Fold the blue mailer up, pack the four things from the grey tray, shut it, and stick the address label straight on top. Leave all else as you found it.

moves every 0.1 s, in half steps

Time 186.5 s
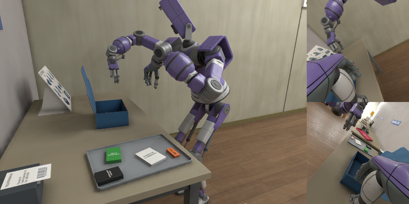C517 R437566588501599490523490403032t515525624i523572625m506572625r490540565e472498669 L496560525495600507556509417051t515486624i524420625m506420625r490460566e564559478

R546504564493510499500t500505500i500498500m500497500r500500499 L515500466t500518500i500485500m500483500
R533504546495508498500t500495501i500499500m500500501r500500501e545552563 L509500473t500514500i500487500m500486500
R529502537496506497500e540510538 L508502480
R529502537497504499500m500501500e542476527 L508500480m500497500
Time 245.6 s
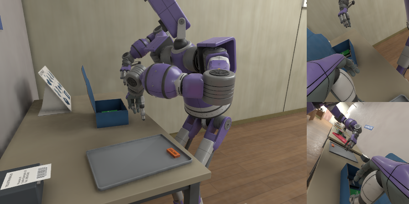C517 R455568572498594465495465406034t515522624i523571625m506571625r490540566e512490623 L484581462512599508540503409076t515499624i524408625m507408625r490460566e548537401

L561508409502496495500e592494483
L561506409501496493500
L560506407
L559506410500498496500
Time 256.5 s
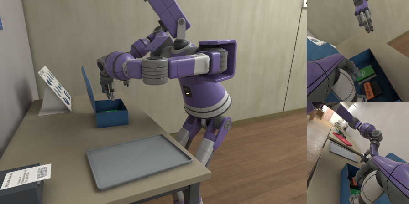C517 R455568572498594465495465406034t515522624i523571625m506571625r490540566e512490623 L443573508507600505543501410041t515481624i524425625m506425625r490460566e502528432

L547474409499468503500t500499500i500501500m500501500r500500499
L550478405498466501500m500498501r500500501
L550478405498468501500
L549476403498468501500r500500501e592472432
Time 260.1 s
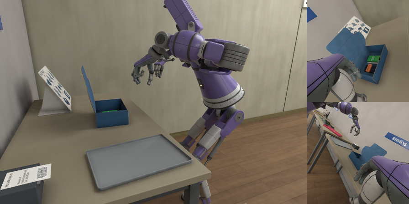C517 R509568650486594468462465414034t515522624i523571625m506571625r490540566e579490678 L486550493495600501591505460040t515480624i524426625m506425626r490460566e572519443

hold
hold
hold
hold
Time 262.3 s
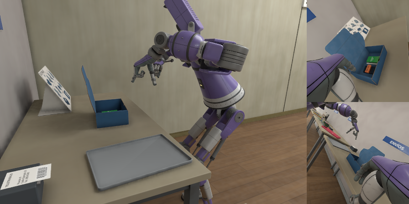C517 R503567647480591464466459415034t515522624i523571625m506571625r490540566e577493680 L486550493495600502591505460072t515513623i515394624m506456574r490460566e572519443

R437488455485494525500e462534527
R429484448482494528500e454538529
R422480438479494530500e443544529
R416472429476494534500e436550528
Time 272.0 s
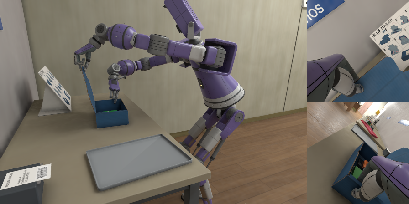C517 R435595561486598488530493405000t515536625i516558626m506543574r490540566e482545642 L405537519490599498598511515000t516459624i516446625m506456573r490460565e504508501

Rt503526488i505474487m500500497r500500497 Lm500500497r500500497
Rt503528486i505472485m500500497r500500497 Lt503471485i506529484m500500497r500500497
Rt503528487m500500497r500500497 Lm500500497
Rm500500497r500500497 Lm500500497r500500497
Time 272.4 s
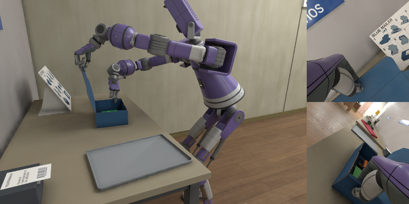C517 R435595561486598488530493405000t516538623i517556625m506544570r490540562e482545642 L405537519490599498598510515000t516458624i516446625m506456569r490460561e504508501

Rm500500497r500500497
Rm500500497r500501497 Lm500500497r500499497
hold
Rm500500497r500501497 Lm500500497r500499498
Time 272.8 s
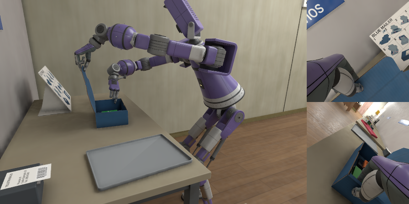C517 R435595561486598488530493405000t516538623i517556625m506544567r490541559e482545642 L405537519490599498598510515000t516458624i516446625m506456566r490459557e504508501

hold
R500502500 L504498500499500507500
R500506500m500501498r500501499 L514498502496500520500m500499498r500498499e525496435
R500508500 L526500503495500531500e530496415
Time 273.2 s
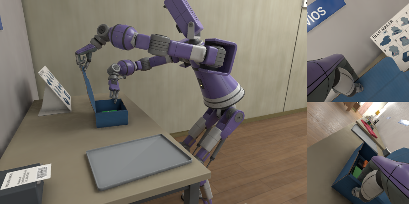C517 R435595561486598488530493405000t516538623i517556625m506544564r490542556e482545642 L406537520484599497597517515000t516458624i516446625m507456563r490458556e506508495

R501510502 L532500507495500536500e536504417
R501510502 L531500510494500538500e535514428
L530504508495500540500e528516442
L530506508495500540500
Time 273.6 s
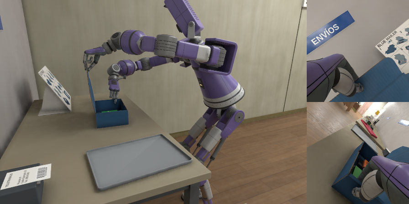C517 R435595561485598488530493405000t515538623i517556625m506545563r490543556e482545642 L411537521458590493589543514000t516458624i516446625m507455562r490456556e513509480

L528508509494500538500
L528512507494500538500
L528514507495500540500
L525518506493500541500
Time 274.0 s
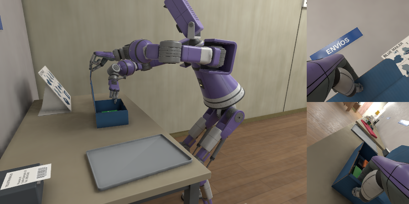C517 R435595561485598488530493405000t515538623i517556625m506545563r490543556e482545642 L417537523435575490574566512000t515457624i516445625m507455562r490456556e516516473

L522520505493500541500t503473486
Rt505527487i505472485r500501500 L520522504492500539500e506550490
L516524501493500541500e505550496
R501510502 L512526501493500541500e501550502
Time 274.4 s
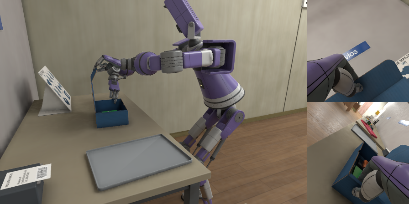C517 R435595561485598488530493405000t515538623i516556625m506545563r490543556e482545642 L421539524416553487553585508000t515457623i516445625m507455562r490456556e518526471

L509528500495500540500
L508530498494500538500
L504532498493498541500
L496532495493498541500
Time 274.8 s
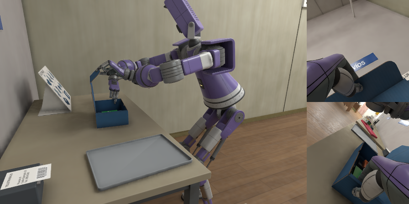C517 R435595561485598488530493405000t515538623i516556625m506545563r490543556e482545642 L423542525406531486531595505000t515457623i516445625m507455562r490456556e518537472

L493536494494498538500e490546529
L493538494494500534500e489540532
L493548494495500522500e491538528
L490560494e495538527
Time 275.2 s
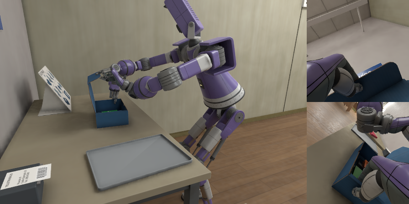C517 R435595561485598488530493405000t515538623i516556625m506545563r490543556e482545642 L423548525401504485504600500000t515456623i516445625m507455562r490456556e516545478

L488566494501498502500e496534524
L488558494500498500500
L493540494
L496514495t505472486
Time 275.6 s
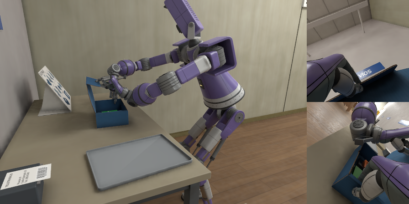C517 R435595561485598488530493405000t515538623i516556625m507545563r490543556e482545642 L421557524401502485502600501000t514458624i516446625m507455562r490456556e516550481

L499486498
L502464499
L504450498
L504454498e501470484
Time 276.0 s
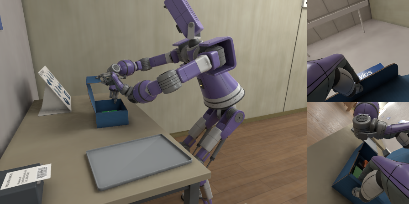C517 R435595561485598488530493405000t515538623i516556625m507545563r490543556e482545642 L422551525401503485503600501000t515458624i516447625m507455562r490456556e516547479

L502472499
L499490498
hold
hold
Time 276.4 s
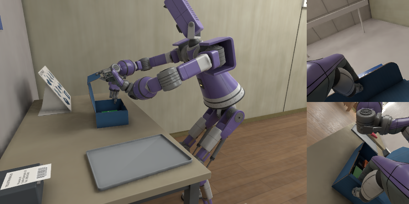C517 R435595561485598488530493405000t515538623i516556625m507545563r490543556e482545642 L423547525401504485503600500000t515457624i516446625m507455562r490456556e516545478

R501504502t503518493i504481492 L499492498502500490500t503482492i504520491
R501500502t501504499i501495499 L499486498503500479500t501496498i501505498
R501500502t498499500i497500500 L499482498503500474500t500501500i500499500
R501500502t496499499i494501499 L502482499503500474500t500501500i500499500
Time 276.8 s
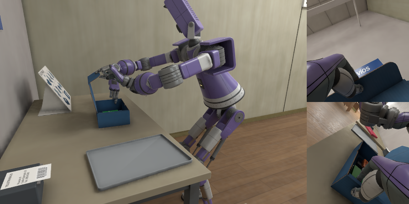C517 R435595561486598488530493405000t516536624i518558626m506545563r490543556e482545642 L422545524403518485518598503000t515459624i516443626m507455562r490456556e517541475

Rt498499499i498501499 L506482504504500476500t500502500i500499499
R499494498t500498500i499502500 L513482505503500479500t500502500i500499499e506470484
R500476500t499493501i498507500m500500502r500499502 L529480506502500486500t500508500i499494499m500500502r500501502e507472483
R500456500t499487501i498512500m500499505r500499505 L543478506502500490500t500515500i499487500m500503504r500501505
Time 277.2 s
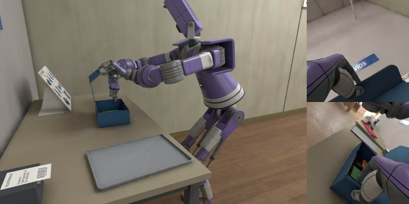C517 R435592561486598488530493405007t515531624i516563625m507545564r490543557e482544642 L427541525406531485530595505002t515465624i516440625m507455563r490457557e519536471

R500440500m500499504r500499505 L548480508501500493500t500515501i499487501m500500505r500501505
R500436500m500499506r500499505 L545478507501500493500m500502506r500501505
R500456500m500500505r500499504 L529486504m500500506r500501505
Rm500500505r500498504 Lm500500506r500501504
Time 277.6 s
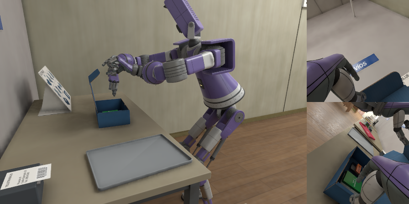C517 R435582561486598488530493405020t514522624i515572625m507543571r490541564e481540643 L435538526407535485534594505019t515477625i515429626m507457571r490459564e522534468

Rm500500502 Lr500501503
Rm500500502
Rr500500501
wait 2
L499500503
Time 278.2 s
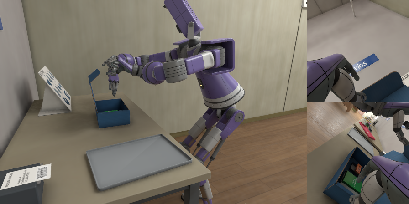C517 R435582561486598488530493405020t514522624i515572625m507543574r490540566e481540643 L434538526407535485534594505020t515478625i515428626m507457574r490459566e522534468

hold
hold
hold
R492492511494512492500 L513504481509502496500e517494481
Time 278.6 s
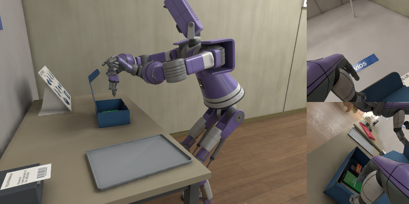C517 R435582561486598488529493405020t514522624i515572625m507543574r490540566e481540643 L434538527407535486534594506020t515478625i515428626m507457574r490459566e521534468

R483482521487524482500 L526506461519504489500e537492462
R481478529484530476500 L531506450524506486500e552492451
R481478529486530476500 L530506451524506486500e554494455
R482482528486530476500 L528506451524506486500e555496458
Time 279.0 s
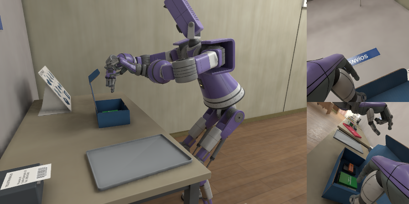C517 R432577567499598480507480402020t514522624i515572625m507543574r490540566e483540647 L441540517411545496543588519020t515478625i515428626m507457574r490459566e531532459

R480480527487530477500 L529506453524506486500e557496462
R480480527487530477500 L530506452524504486500e561492460
R482480526485530478500 L530508452524504486500e562488464
R479480526484530476500 L530508451524506486500e568488466
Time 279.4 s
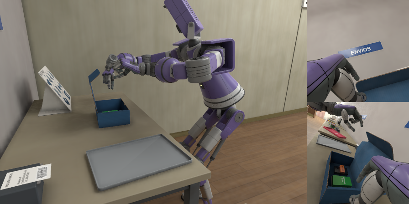C517 R428573572509595469481471406020t514522624i515572625m507543574r490540566e485540651 L447542508416553508553578533020t515478625i515428626m507457574r490459566e543531451

R477480522484530476500 L528506451524506486500e568488470
R476482520486530476500 L528508451524506486500e569490474
R475482518487530477500 L528506451524506486500e569490478
R474482515487530477500 L526508452524506486500e568488481
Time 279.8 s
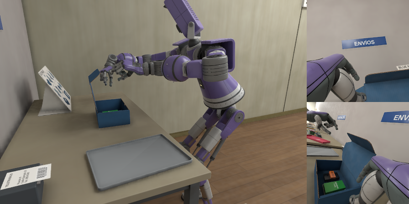C517 R423569575517589457457467416020t514522624i515572625m507543574r490540566e486540654 L453543498422559521562566543020t515478625i515428626m507457574r490459566e557529445

R475484512485530478500 L522508454523504487500e563488483
R473482508484530476500e504494509 L513510454524504486500e551490491
R473484508484530476500 L504512456524506486500e541492494
R471482505487530477500 L496510460524506486500
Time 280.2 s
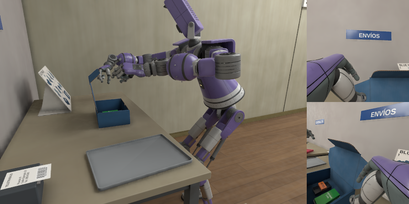C517 R419565577520581445437468429020t514522624i515572625m507543574r490540566e487539655 L456545491428561533568554550020t515478625i515428626m507457574r490459566e568527443

R473488504487530477500 L490512460524504486500
R472486502485530478500 L485512463524504486500
R470486501484530476500 L478514464524506486500
R468486498486530476500 L468514466524506486500
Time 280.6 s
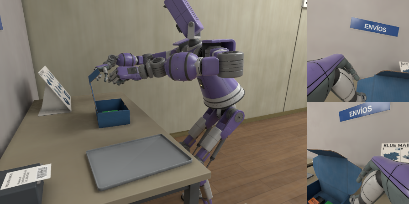C517 R413562577520572433419473448020t514522624i515572625m507543574r490540566e487539656 L453548483436561546575537555020t515478625i515428626m507457574r490459566e570525443

R469484495487530477500 L461514470523506487500
R470484497485530478500 L458516471523504487500
R472486498485528478500 L457516474523504487500
R475488499489524481500 L460514477521504488500e460466508
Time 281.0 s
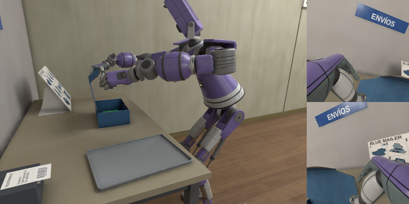C517 R406558576515560421406485470020t514522624i515572625m507543574r490540566e487537655 L444551477444557560580518557020t515478625i515428626m507457574r490459566e564522444

R480490496491520486500 L467510482517504490500e462458509
R483490497492518488500 L474510488514504491500
R486494498492516488500 L475508481513500494500
R484492499492516488500 L474506477511498495500e476504505
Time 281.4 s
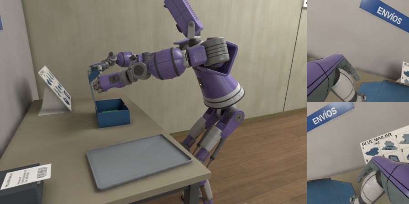C517 R402556575511555417402492482020t514522624i515572625m507543574r490540566e486535655 L439553475448554566582510557020t515478625i515428626m507457574r490459566e556514446

R486492498494514487500 L474506482512502492500e479528503
R486492498495514489500 L478508486512504492500e478532504
R486492498494512492500 L480504490511504495500e480528505
R493496499496508495500 L488504494e490520502
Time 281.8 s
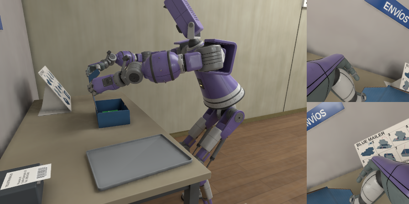C517 R399554574507550414400499492020t514522624i515572625m507543574r490540566e485534654 L434554472452551572583500555020t515478625i515428626m507457574r490459566e552520447

Le498506501
L502500499
hold
hold
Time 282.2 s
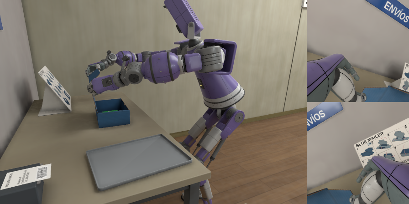C517 R399554574506550413400500493020t514522624i515572625m507543574r490540566e485533655 L434554471452551572583500555020t515478625i515428626m507457574r490459566e551521447

R502516477497500499500t500501500i500499500 L487516519504498503500t500497500i500502500
R504530456495502498500t500505500i500495500e492506484 L476528538506496504500
R504534447493502499500 L472534544506496504500t501490498i501510498m500500499r500500499
R502526457493502499500t501503500i501498500 L475524536506498504500t500497500i500503500m500500501r500501500
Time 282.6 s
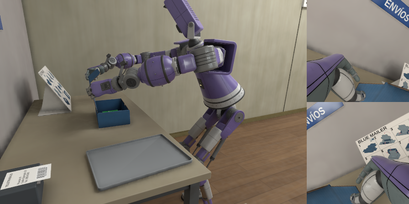C517 R399559566505546411400500494014t515526624i515568625m507543574r490540566e484535652 L429559478449547572582500557011t515471624i516434625m507457573r490460565e547521449

R502520466496500500500t501511497i501489497m500500499r500500498 L482520528504498505500t500495499i500505499m499500500
R502516472496500500500t500502499i500497499m499500500r500500499 L484518523504500503500t501489497i501511497m500500498r500500498
R500510482t501507498i501493498m500500499r500500498 L489510514503500501500t500502500i500499500m500500501r500499500
Rt500494502i500505502m500500501r500500501 Lm500500501r500500501
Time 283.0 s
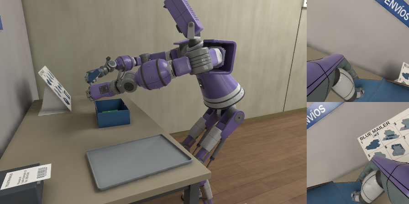C517 R400562561506544410400500494004t515533623i516561624m506543573r490540564e483537648 L427562482448544574582500557005t516468623i516438624m506457574r490460565e543523451

R500500500t500501500i500499500m500501500 Li499493502
Rt500495501i499504501m500500501
hold
Ri499503501
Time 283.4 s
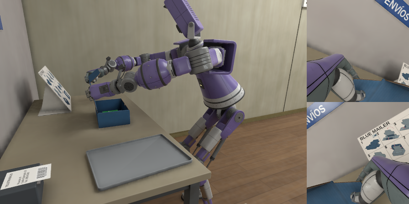C517 R400562561505544410400500494011t515528624i515565625m506543574r490540566e483537648 L427562482448544573582500558013t515473624i515433625m506457574r490460566e543522451

Rt500504501i500497501 Lt500495500i500505500
Rt500504500
Rt500505500i501494500 Li500506500
Rt500505500i501493500 Lt500496500i501506500
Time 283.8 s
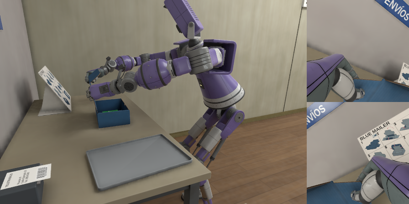C517 R400562561505544410400500494006t515531624i516562626m507543574r490540566e483537648 L427562482448544573582500558006t515468624i515438626m506457574r490460566e543522451

Ri500494500 Li501506500
Rt499504500i500494500 Lt500497500i501506500
Rt500504500i501493499 Lt500496500i501506500
Rt500504500 Li501506499
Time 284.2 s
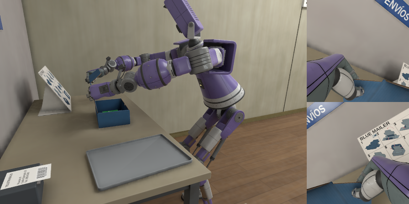C517 R400562561505544410400500494000t515537624i516553626m506543574r490540566e483537648 L427562482448544573582500558000t515464624i517446626m506457574r490460566e543522451

Rt500504500i500498500 Lt499496500i500504499
Rt500505498i501494498 Lt500496499i500506498
Rt501515494i503483493m500500497r500500498 Lt501485495i502516494m500500498r500499498
Rt503525489i505473487r500500497 Lt503476489i505525488m500500497r500500497
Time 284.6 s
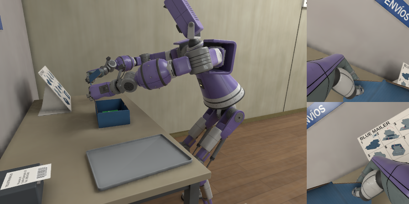C517 R400562561506544410400500494000t515538624i517551625m506543572r490540565e483537648 L427562482449544574582500557000t515462624i517449625m506457573r490460565e543522451

Rt503527487i505473485m500500497r500500497 Lt503473487i505527486m500500497r500500497
Ri505473486m500500497r500500497 Lt503473487i505527486m500500497r500500497
Rm500500497r500500497 Lm500500497r500500497
Rm500500497r500500497 Li505527486m500500497r500500497
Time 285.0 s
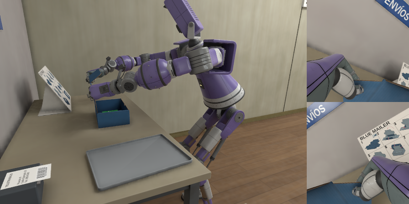C517 R400562561506544410400500494000t515539624i517551625m507543569r490540561e483537648 L427562482449544574582500557000t515461624i517449625m506457569r490460561e543522451

Rt503526488m500500497r500501497 Lm500500497r500500497
hold
Rm500500497r500501498 Lm500500497r500499497
Le504510498
Rm500501498r500501498
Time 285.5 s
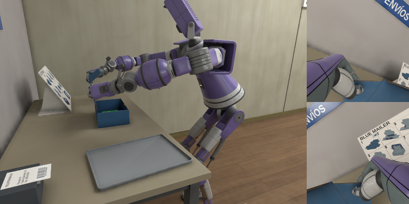C517 R400562561506544410400500494000t515539624i517551625m507543565r490542557e483537648 L427562482449544574582500557000t515461624i517450625m506456565r490459557e543523451

Lm500499498r500499499e505524497
Le505532497
Le510538498
Le511540499
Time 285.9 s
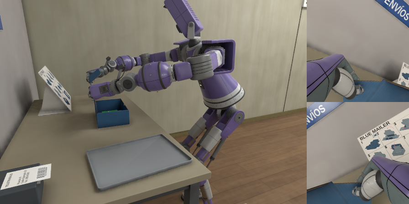C517 R400562561506544410400500494000t515539624i517551625m507544564r490542556e483537648 L427562482449544574582500557000t515461624i517450625m506456563r490458556e544529450

Le507542501
Rm500501499r500501500 Le508544503
Le504542505
Le505544506
